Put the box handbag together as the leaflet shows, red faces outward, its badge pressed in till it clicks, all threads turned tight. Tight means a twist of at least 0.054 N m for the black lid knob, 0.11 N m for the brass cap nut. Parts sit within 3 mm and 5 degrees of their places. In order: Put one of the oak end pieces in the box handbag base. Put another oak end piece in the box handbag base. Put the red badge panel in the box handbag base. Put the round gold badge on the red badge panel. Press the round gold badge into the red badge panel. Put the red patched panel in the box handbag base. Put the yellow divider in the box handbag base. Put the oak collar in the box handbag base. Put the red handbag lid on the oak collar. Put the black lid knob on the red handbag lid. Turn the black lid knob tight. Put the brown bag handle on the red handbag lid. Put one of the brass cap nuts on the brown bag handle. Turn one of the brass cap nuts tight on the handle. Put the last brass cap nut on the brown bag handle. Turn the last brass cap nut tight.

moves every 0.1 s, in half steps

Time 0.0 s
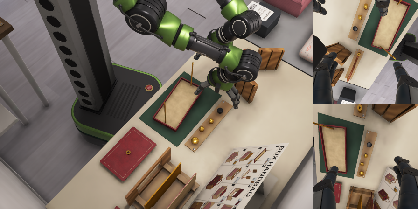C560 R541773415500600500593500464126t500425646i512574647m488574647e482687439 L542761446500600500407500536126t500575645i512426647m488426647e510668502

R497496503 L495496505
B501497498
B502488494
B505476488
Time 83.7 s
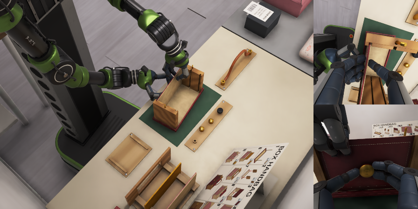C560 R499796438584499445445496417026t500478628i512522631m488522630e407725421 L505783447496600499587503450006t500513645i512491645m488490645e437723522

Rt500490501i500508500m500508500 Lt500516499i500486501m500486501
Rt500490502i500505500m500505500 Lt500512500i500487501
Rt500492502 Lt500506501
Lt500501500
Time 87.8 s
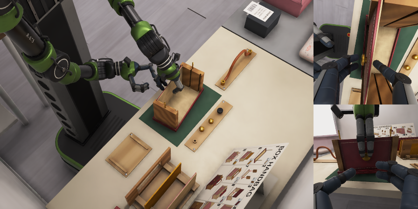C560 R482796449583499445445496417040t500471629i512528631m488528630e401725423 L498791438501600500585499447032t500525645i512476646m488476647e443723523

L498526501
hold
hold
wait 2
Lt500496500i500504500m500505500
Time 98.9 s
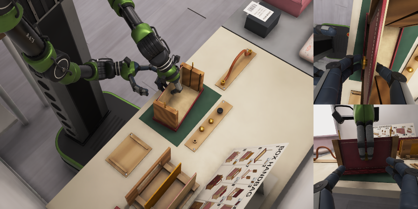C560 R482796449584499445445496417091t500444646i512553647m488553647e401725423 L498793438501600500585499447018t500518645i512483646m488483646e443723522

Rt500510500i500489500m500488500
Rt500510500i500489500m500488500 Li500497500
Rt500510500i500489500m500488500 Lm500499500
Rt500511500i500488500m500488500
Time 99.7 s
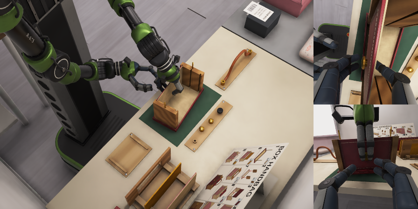C560 R482796449584499445445496417037t500471646i512526647m488524647e401725423 L498793438501600500585499447028t500523645i512478646m488478646e443723522

Rt500507500i500494500m500496500
Rt500504498i500496499m500497499
Rt500502500i500498500m500499500
Rt500501500
hold
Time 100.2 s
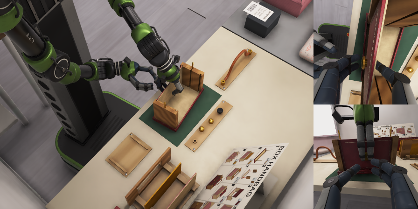C560 R482796449584499445445496417024t500479646i512520647m488520647e401725423 L498793438501600500585499447028t500523645i512478646m488478646e443723522

hold
L500498500
L500492500
L498474501
L498454501
L498436501
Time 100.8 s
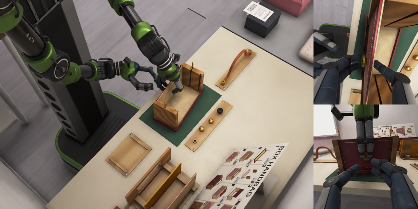C560 R482796449584499445445496417024t500479646i512520647m488520647e401725423 L498791438501600500585499447028t500523645i512478646m488478646e442723523

L498424499
L498418499
L497418505499498498500
L496422524496488495500
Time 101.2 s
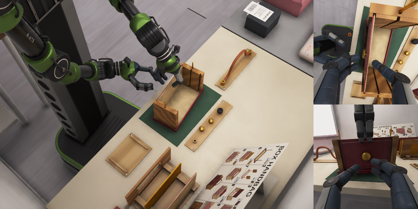C560 R482796449583499445445496417024t500479646i512520647m488520647e401725423 L498779438501600499585499447028t500523645i512478646m488478646e442723524

L494430547490476488500
L495438578484460481500
L493448595481450478500
L494458591481452478500
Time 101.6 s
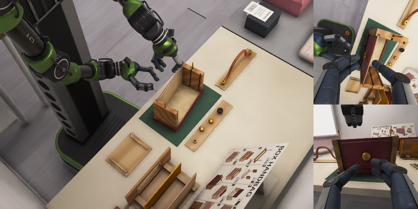C560 R482796449584499445445496417024t500479646i512520647m488520647e401725423 L498767448510599493593488464028t500523645i512478646m488478646e437719535

L495468572486460481500
L498480544492476488500
hold
L499498504499496498500
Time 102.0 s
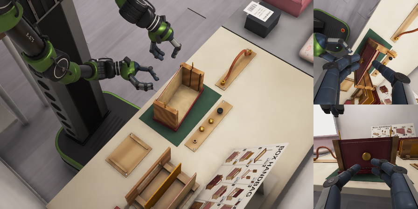C560 R482796450584499445445496417024t500479646i512520647m488520647e401725423 L497763458519598489596479481028t500523645i512478646m488478646e434714545

hold
hold
hold
R499494498e500496500 L498494501
R499480498e500482500 L498480501e500482500
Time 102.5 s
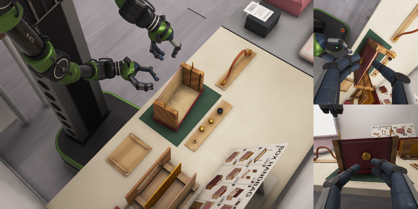C560 R482796449584499445445496417024t500479646i512520647m488520647e401725423 L497763458520597489596479482028t500523645i512478646m488478646e434713545

R499462498e499464498 L499462498e500464500
R499444498e495452491 L499444498e500452500
R498432499e491448484 L499434498e499446498
R498432499e491446484 L498432501e500444500
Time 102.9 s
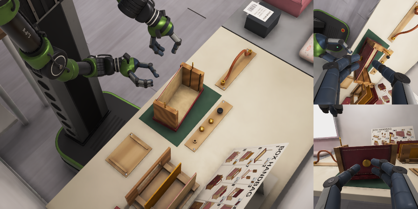C560 R482788449583499445445496417024t500479646i512520647m488520647e401718421 L498755458520598489596479482028t500523645i512478646m488478646e434707545

R498438501e496446493 L498438501e500444500
R500448500e505444509 L498450501e500444500
R500466500e512450522 L499466498e500454500
hold
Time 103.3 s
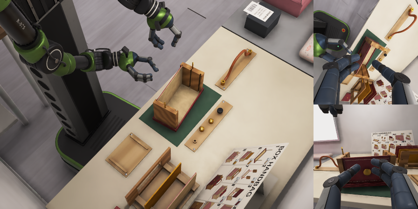C560 R482779449584499445445496417024t500479646i512520647m488520647e401709421 L497746458520598490596479482028t500523645i512478646m488478646e434698545

hold
hold
hold
hold
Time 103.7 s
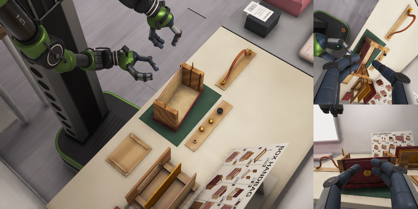C560 R482778449583499445445496417024t500479646i512520647m488520647e401708423 L498745458520598489596479482028t500523645i512478646m488478646e434696545

B500499502
B499494511
B498486527
B497478543
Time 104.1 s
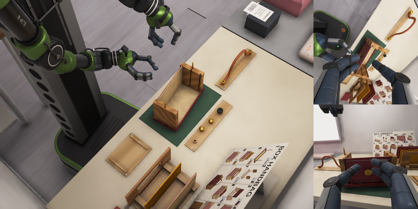C560 R481779451586499448448496415024t500479646i512520647m488520647e401708420 L497746460520598490597479485028t500523645i512478646m488478646e429696544

B497471556
L492498494 B497467563
B497466565
B497469560
